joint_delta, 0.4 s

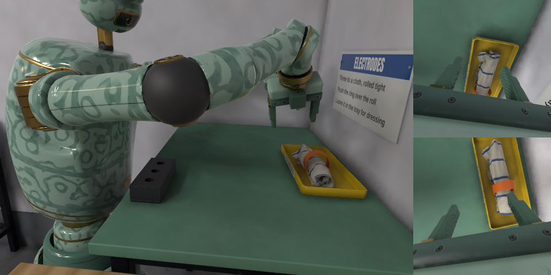R joints 114 33 -82 82 131 -85 -16, 622 -79 1031, 20 52 -83, 98 -3 21, 84. L joints 114 23 -81 71 125 -119 -5, 653 147 1016, 23 -1 -97, 97 -4 23, 66. Torso joints 207. Base. Camera 446 -752 1184, -5 95 -30, 100 6 3

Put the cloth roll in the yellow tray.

done
